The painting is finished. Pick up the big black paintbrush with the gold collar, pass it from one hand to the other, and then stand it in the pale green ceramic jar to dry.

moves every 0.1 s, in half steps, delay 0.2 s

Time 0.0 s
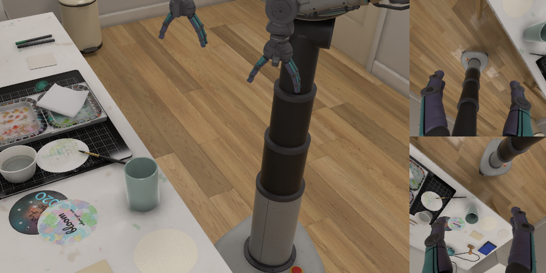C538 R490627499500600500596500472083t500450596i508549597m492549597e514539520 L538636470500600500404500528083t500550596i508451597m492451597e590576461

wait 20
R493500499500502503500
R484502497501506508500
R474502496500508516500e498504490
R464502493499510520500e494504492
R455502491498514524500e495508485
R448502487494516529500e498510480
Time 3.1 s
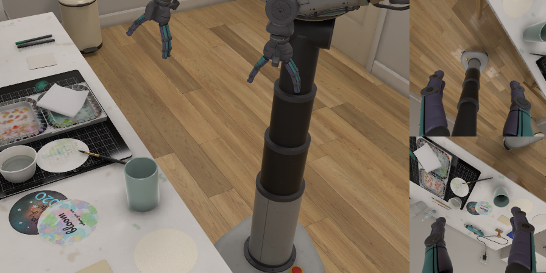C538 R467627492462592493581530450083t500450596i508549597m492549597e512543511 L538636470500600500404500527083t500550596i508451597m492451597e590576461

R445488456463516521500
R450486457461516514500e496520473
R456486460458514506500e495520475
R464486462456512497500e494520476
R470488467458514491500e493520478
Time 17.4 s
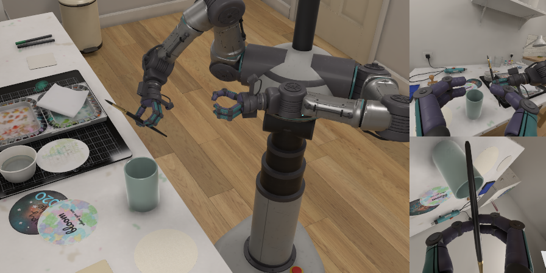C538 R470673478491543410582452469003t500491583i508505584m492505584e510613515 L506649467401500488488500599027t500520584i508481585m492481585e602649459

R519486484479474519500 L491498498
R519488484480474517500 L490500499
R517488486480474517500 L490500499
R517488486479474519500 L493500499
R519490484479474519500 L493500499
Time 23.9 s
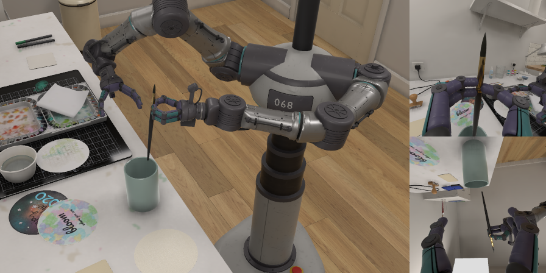C538 R453670491540539417590500544083t500450596i508548597m492548597e482623520 L474650463401487489489501599002t500509584i508495585m492495585e572662467

L502520501
R500500500 L502544501501500498500
L500564500
L500574500
L500576500
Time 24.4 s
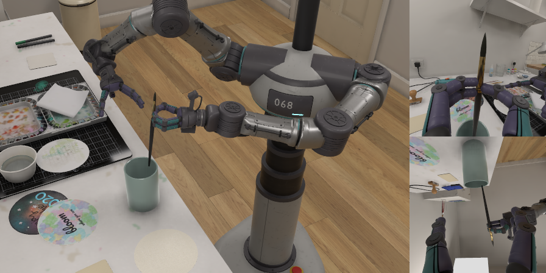C538 R453670491540539417590500544083t500450596i508549597m492549597e482623520 L474658463401488489488501599002t500509584i508495585m492495585e572669467

L500572500
L502564501
L502554501
L500542500
L500530500
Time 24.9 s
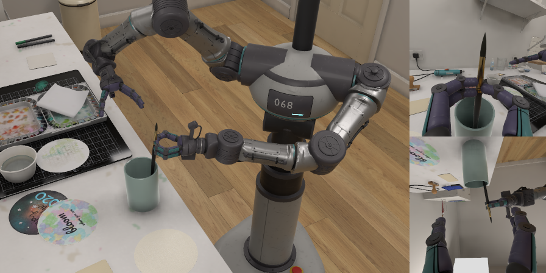C538 R453670491540539417590500544083t500450596i508549597m492549597e482623520 L474677463401488489488501599002t500509584i508495585m492495585e572686471

L500518500
hold
hold
hold
hold
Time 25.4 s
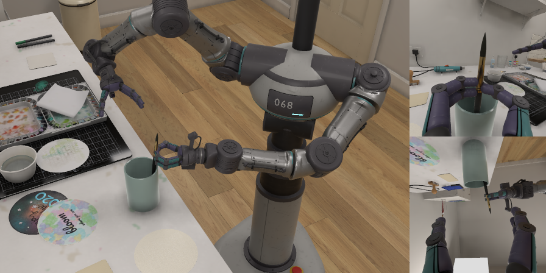C538 R453670491540539417590500544083t500450596i508549597m492549597e482623520 L474681463401488489489501599002t500509584i508495585m492495585e572690473

hold
L502498501
hold
L500498500
Lm500507495
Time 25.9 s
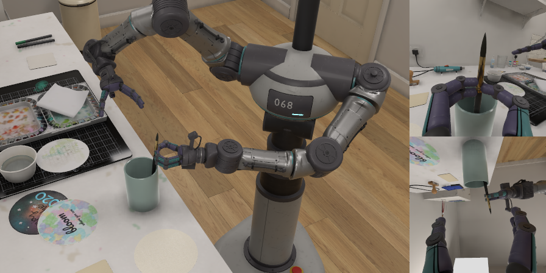C538 R453670491540539417590500544083t500450596i508549597m492549597e482623520 L474681463401488489489501599002t500509584i508495585m492495585e572690473

hold
Lt500494497i500505497m500506496
Lt500498499i500502499m500503498
Lt500501500i500499500m500499500
L501502498
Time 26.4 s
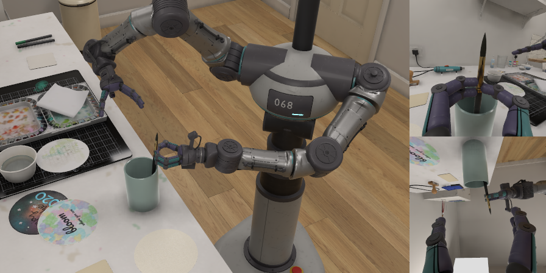C538 R453670491540539417590500544083t500450596i508549597m492549597e482623520 L474681463401488489489501599003t500509584i508495585m492495585e572690473

Li500499500m500499500
Lt500501500i500499500m500499500
L502500501t500502500i500498500m500497500
L512498502t500506500i500493500m500493500
L526496504t500508500i500490500m500490500
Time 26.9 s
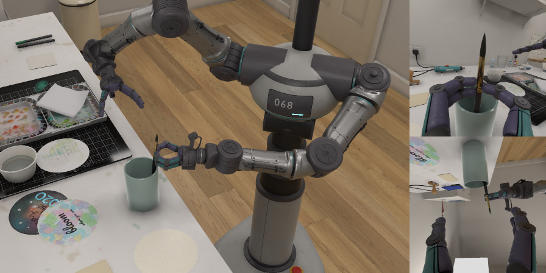C538 R453670491540539417590500544083t500450596i508549597m492549597e482623520 L474681463401488489489501599007t500511584i508493585m492493585e572690473

L540494505t500510500i500488500m500488500
L552492507t500511500i500488500m500488500
L562486508t500511500i500488500m500488500
L569482509t500511503i500488502m500488502
L569480509t500511507i500488505m500488505e565494473
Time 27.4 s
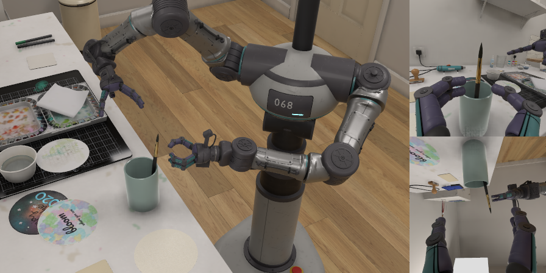C538 R453670491540539417590500544083t500450596i508549597m492549597e482623520 L486679464401488489488501599036t500525584i508478585m492477585e584690466

L564476508t500511509i500489508m500491507
L543482505t500511508i500489509m500490509
Lt500510505i500489507m500489507
Lt500510502i500492504m500491504
Li500493501m500492501
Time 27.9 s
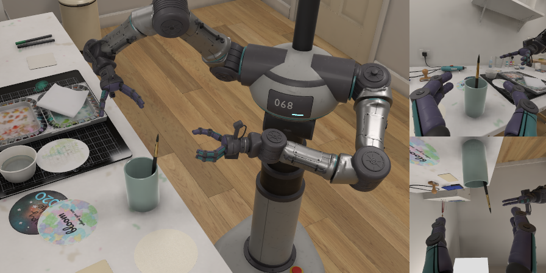C538 R453670491540539417590500544083t500450596i508549597m492549597e482623520 L499675466401488489488501599073t500543595i508458596m492459596e596687461

L502500501
Li500497500
L500500500i500499500
hold
hold
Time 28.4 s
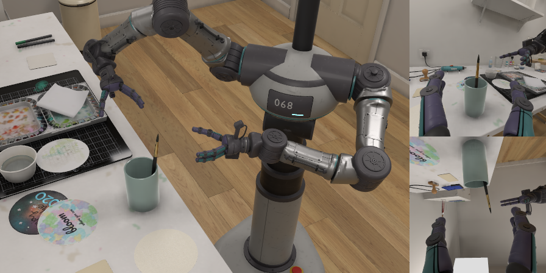C538 R453670491540539417590500544083t500450596i508549597m492549597e482623520 L499675466401488489489501599083t500550596i508450597m492451597e596687461

hold
hold
hold
hold
hold
hold
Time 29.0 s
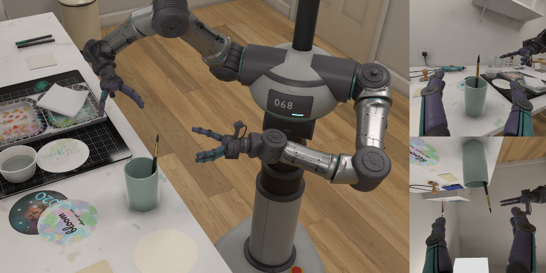C538 R453670491540539417590500544083t500450596i508549597m492549597e482623520 L499675466401488489489501599083t500550596i508451597m492451597e596687461

hold
hold
hold
hold
hold
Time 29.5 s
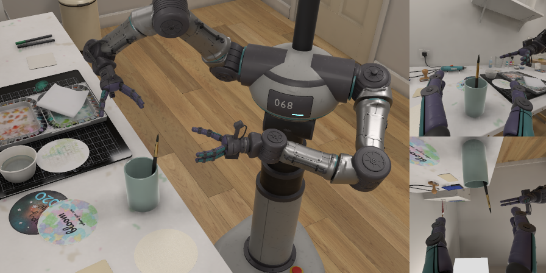C538 R453670491540539417590500544083t500450596i508549597m492549597e482623520 L499675466401488489489501599083t500550596i508451597m492451597e596687461

done
